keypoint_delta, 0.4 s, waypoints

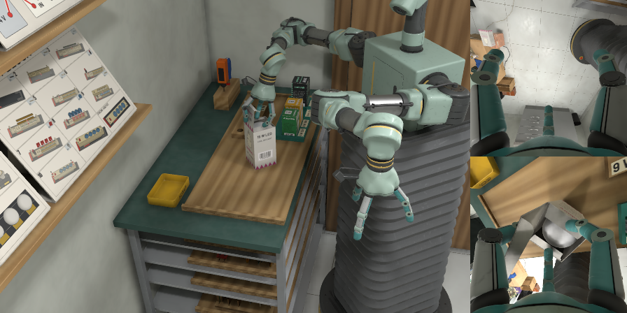R 13 1039 1753, -29 95 -12, 88 31 36, 63, tips 0 -41 147, 34 19 147, -33 19 147. L 280 884 1006, 0 100 0, -36 0 93, 142, tips 0 82 147, 71 -41 147, -71 -41 147. Base. Camera 1241, -4 57 82, 100 6 0

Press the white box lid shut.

R522502508503500502485497495t500504499i495497499m504498499 L500500500 B500500500
